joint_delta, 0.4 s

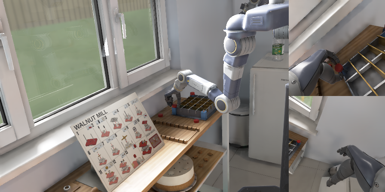R joints 74 84 -49 100 77 -96 18, 459 -374 422, 0 0 -100, 100 0 0, 96, tips 15 -12 123, 21 106 124, 4 106 125, -13 107 122, -28 104 102. L joints -11 18 5 84 -5 -64 12, 564 146 64, 3 -6 -100, -100 -8 -2, 38, tips 15 -19 125, 24 -72 125, 6 -72 125, -10 -41 63, -22 -40 57. Torso joints 616. Base. Camera -590 1290 706, 74 -59 -33, -65 -75 -10

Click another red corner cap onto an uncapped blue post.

L492526490505467448506498t500498500i500500500m500500500r500500503l500500503 B500500500
